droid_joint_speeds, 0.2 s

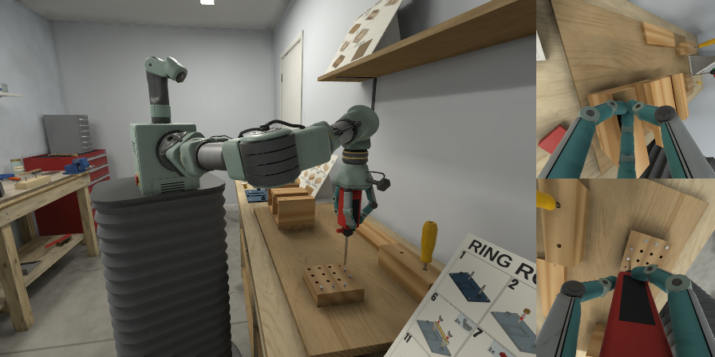R joints 127 83 -117 102 -125 121 10, 381 -519 208, 1 2 -100, -83 55 0, 33, tips 0 -20 144, 28 1 143, -20 16 146. L joints 80 32 -79 68 -83 77 -81, 619 75 161, 4 -72 -70, 4 -70 72, 0, tips 0 10 147, 5 -2 144, -8 -1 146. Torso joints 404. Base. Camera -116 -954 462, 49 84 -22, 86 -50 -1

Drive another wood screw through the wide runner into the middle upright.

[0.00, 0.00, 0.01, 0.00, 0.00, 0.00, 0.00, 0.87, 0.000, 0.000, 0.000, 0.000, 0.000, 0.000, 0.000, 0.000, 0.000, 0.00, 0.00, 0.00, 0.00, 0.00, 0.00, 0.00, 1.00, 0.000, 0.000, 0.000, 0.000, 0.000, 0.000, 0.000, 0.000, 0.000, 0.000, 0.000, 0.000, 0.00]
